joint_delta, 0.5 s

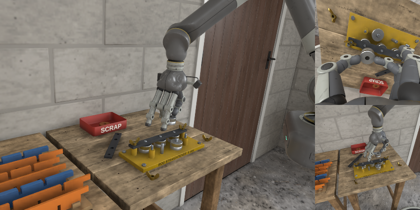R joints 31 27 40 113 -38 56 -74, 547 18 112, 0 0 -100, 18 98 0, 34, tips 0 -30 159, 30 95 176, 0 27 160, -30 98 176. Torso joints 707. Base. Camera 271 875 436, 34 -89 -30, -92 -38 7

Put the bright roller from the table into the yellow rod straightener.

R403521532505466494571485t500519490i500500500m500473486r500498501
